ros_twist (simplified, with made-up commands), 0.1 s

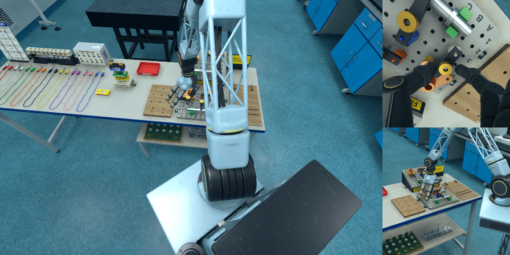R 618 -223 80, 0 -1 -100, 8 100 0, 32, tips 0 -29 176, 30 123 158, 0 27 178, -30 124 157. Camera -3 165 878, 44 -29 -85, -55 -83 0

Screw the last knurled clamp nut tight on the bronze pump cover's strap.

twist: {linear: {x: 0.000, y: -0.001, z: 0.000}, angular: {x: 0.00, y: 0.00, z: 0.00}}
gripper: {position: 0.032}
thumb: {thumb_x: 0.000, thumb_y: 0.000, thumb_z: 0.000}
index: {index_x: 0.000, index_y: 0.000, index_z: 0.000}
middle: {middle_x: 0.000, middle_y: 0.000, middle_z: 0.000}
ring: {ring_x: 0.000, ring_y: 0.000, ring_z: 0.000}
